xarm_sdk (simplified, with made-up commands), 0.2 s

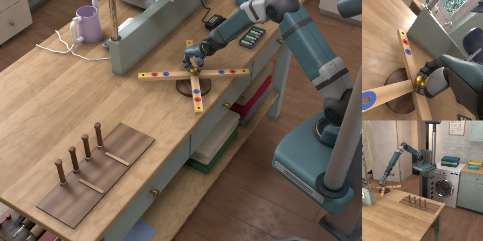R 700 2 88, 1 -5 -100, 100 6 0, 23, tips 10 28 123, 25 64 125, 6 66 125. Camera -441 1053 1358, 53 -46 -71, -65 -76 1
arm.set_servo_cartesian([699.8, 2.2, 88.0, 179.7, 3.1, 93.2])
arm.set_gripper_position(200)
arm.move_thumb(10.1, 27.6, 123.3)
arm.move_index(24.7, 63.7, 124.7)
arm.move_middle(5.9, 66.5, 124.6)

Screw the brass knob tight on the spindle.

arm.set_servo_cartesian([700.0, -0.1, 84.3, 179.9, -4.1, 83.2])
arm.set_gripper_position(60)
arm.move_thumb(20.6, 60.6, 110.0)
arm.move_index(21.5, 49.2, 119.9)
arm.move_middle(5.2, 49.3, 118.0)
